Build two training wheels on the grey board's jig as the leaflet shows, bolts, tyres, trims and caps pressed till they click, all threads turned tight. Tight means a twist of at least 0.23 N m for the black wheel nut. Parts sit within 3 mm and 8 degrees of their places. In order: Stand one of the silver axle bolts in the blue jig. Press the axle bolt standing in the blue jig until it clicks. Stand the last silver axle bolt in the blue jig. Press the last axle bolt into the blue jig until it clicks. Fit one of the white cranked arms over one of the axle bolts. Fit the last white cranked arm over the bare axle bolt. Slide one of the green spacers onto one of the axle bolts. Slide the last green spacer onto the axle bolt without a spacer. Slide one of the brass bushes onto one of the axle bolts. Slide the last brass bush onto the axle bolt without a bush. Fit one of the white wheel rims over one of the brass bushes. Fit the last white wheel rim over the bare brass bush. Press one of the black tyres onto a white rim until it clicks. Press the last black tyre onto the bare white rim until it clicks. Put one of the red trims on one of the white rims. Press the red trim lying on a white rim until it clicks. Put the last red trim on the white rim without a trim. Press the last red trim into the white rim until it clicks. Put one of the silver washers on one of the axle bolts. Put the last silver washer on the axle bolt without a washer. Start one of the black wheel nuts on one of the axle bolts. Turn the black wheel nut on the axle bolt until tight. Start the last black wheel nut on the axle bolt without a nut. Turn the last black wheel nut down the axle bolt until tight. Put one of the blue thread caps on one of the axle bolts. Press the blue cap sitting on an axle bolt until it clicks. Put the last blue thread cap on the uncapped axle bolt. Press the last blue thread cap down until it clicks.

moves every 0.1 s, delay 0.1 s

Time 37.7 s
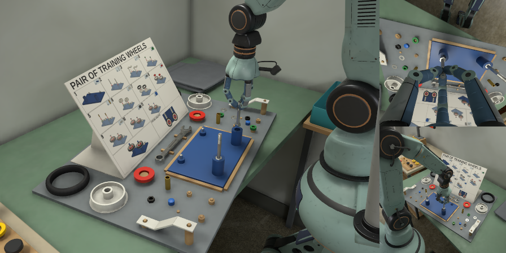C532 R537621471501600499432500427005t500491646i509505646m490505646e582498428

R500507500
R500505500
R500504500
R500503500
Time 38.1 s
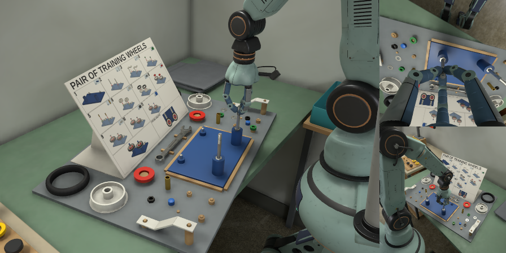C532 R537624471501600499433499425005t500491646i509505646m490505646e580499430

hold
Rm511494494
Rt500510494i487491491m513493492
Rt500512494i486490490m514492491
Ri485490490m515492491
Rt500509496i488492493m511494494
Rt500503498i496497498m504498498
Rt500499500i501501500m499501500
Rt500497500i503502500m497502500
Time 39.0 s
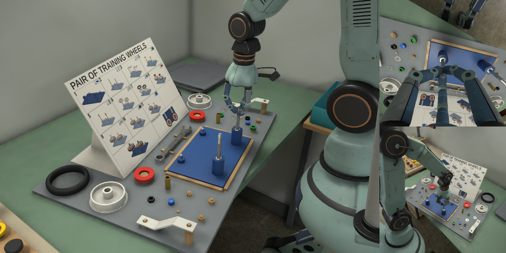C532 R537625471501600499433499425005t500490646i509505647m490505646e580499430

Rt500497500
Rm498501500
Rt500498500i502501500m499500500
Rt500498500i502501500
